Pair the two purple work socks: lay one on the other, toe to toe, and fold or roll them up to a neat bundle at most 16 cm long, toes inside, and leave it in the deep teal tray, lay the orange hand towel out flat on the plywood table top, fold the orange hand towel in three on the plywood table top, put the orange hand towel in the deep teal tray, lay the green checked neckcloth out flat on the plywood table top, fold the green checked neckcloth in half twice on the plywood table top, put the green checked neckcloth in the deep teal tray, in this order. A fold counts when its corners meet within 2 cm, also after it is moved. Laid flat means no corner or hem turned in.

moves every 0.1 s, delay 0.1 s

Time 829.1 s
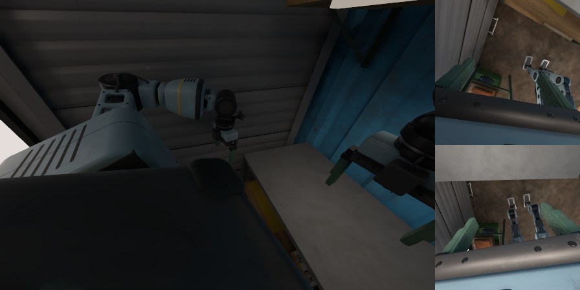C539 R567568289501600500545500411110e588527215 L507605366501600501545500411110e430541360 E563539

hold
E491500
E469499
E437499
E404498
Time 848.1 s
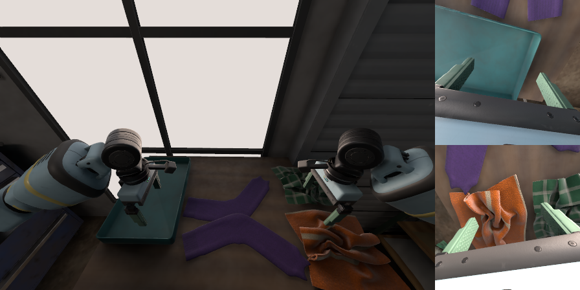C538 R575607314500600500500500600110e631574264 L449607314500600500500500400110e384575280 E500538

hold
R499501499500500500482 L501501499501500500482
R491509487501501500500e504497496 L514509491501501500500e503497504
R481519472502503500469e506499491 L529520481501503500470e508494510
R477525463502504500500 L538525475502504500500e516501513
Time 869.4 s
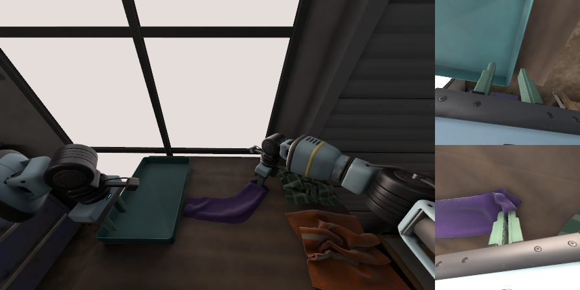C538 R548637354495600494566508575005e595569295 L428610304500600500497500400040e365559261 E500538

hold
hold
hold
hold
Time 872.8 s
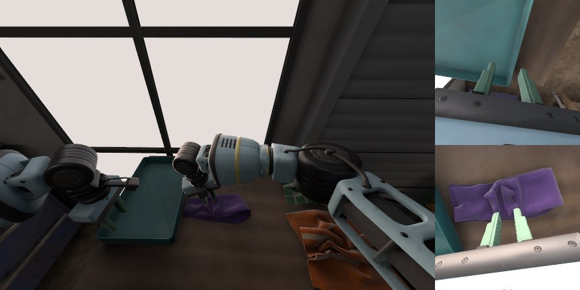C538 R495623326522597503596477519023e557558303 L428610304500600500497500400040e365559261 E500538

R553483482496474503503e564487494 L506501501500497500500
R554485482497474503500e564489488 L518502505500492500500
R552487483497475503504e560491483 L532504509501487501503
R548492485497478502500e552494481 L545507513502481502500
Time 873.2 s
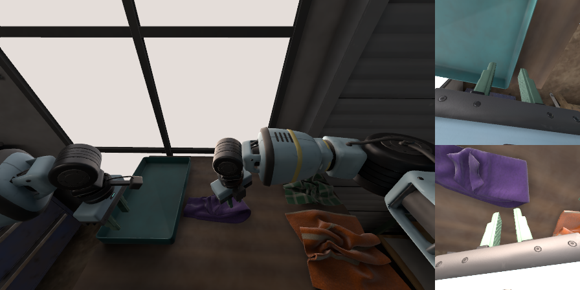C538 R517615319514599506583485554023e585552301 L432611305500600500503500400040e367560264 E500538

R542496487497481501507e545497480 L553508515502477502505
R537498488497483501500e539498480 L556508515502475501500
R535498489498484502500e537498478 L556508515502474501500e549509540
R535499488498485502500e536499476 L555508515502473502500e552508536
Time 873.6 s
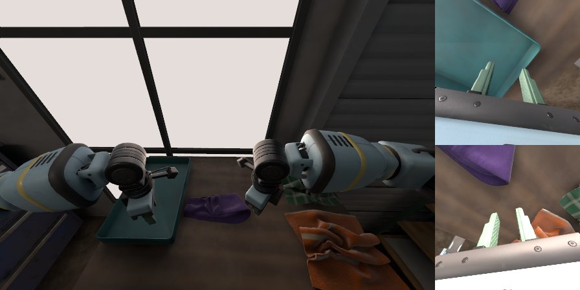C538 R535613313510599505563490577030e606550293 L454614311498600502535502406045e383565282 E500538

R534498489498485502504e534498474 L556506516502473502503e554507530
R534499489498485501500 L556508515502473501500e556509525
R535498489498484501500 L556508515502473501500e556508520
R535499488498484502500 L556509515502473501500e558507516
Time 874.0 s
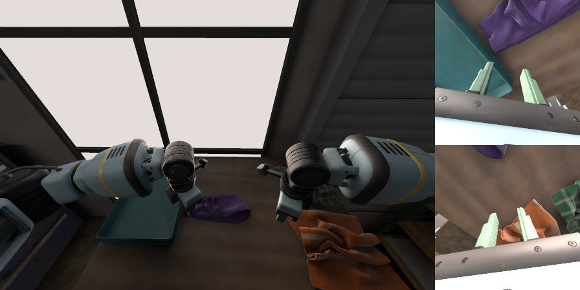C538 R550612309506600504544493590034e621549281 L478617317494600502569505427048e407568296 E500538

R534498489498484502504 L556507515503474501504
R534498489498485502500 L556508515503474501500
R534498489498485502500 L556508515502474501500
R534499489498485501500 L555508516502475501500
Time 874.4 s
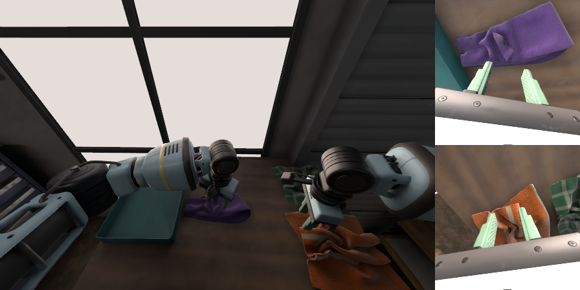C538 R566611304502600502522498598038e633549266 L502621324491600502591509460052e433571301 E500538

R532499490499485501500 L552507515503478501500
R520499494499491501500 L532504509502487501500
R507499498500497500503 L511501503501495500500
hold
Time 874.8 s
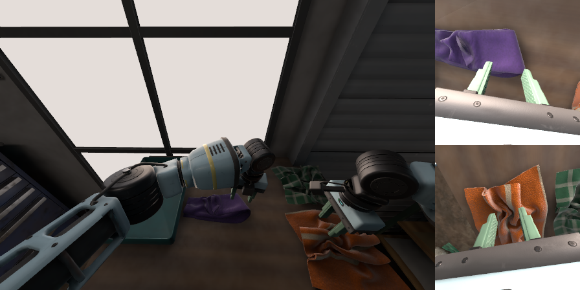C538 R578611300500600500503500600038e640550253 L522624329488599501599512489052e457571299 E500538

hold
hold
hold
hold
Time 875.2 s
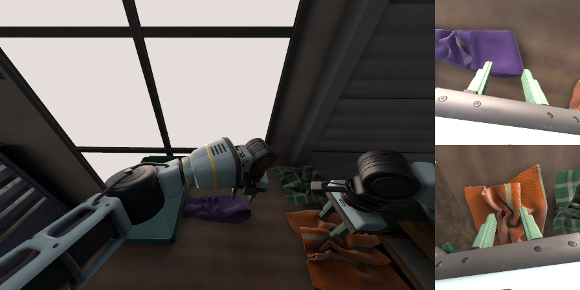C538 R578610300500600500502500600041e640550253 L523623329489599501599511490052e457571299 E500538

L490506502500500503481
L481511502500500506460e493500502
L477514502499500507500
L477514502500500507471
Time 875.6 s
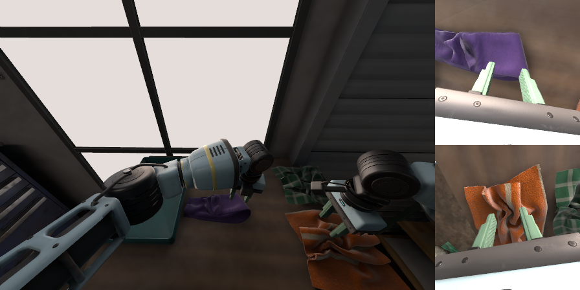C538 R578611300500600500502500600041e640550253 L519626329485599501598515490037e456571299 E500538

L480516501500500506500
L483516501500500504500
L484514501
L485511500
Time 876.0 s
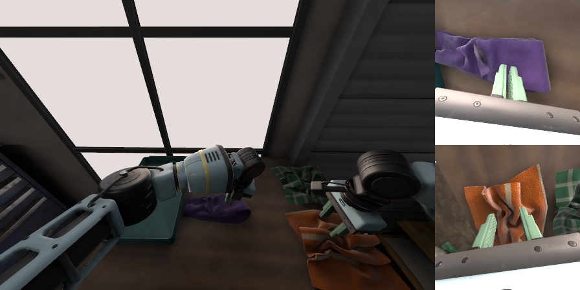C538 R578610300500600500502500600041e640550253 L510632330476597501597524490006e452573299 E500538

L483506501
L481502500
L480500501
L480500501
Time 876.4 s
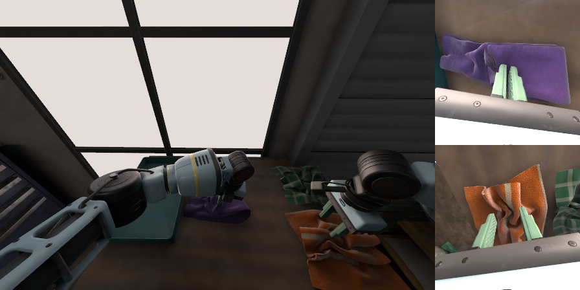C538 R578610300500600500502500600041e640550253 L502635330476597501597524490006e445575300 E500538

L480500500
L481497500
L486488500e486491502
L494478500499500500511e492486504
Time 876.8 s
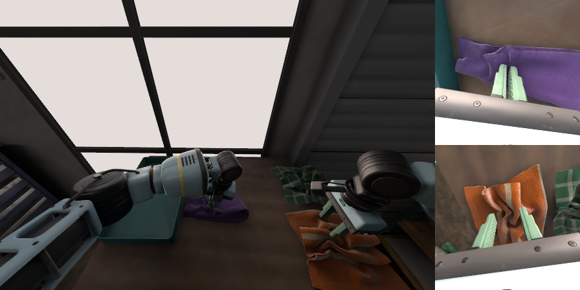C538 R578610300500600500502500600041e640550253 L494635331476597501597524490006e436576300 E500538

L511477500500500499500
L528482499500500497521
L544487498500500495500
L555494497500500494523
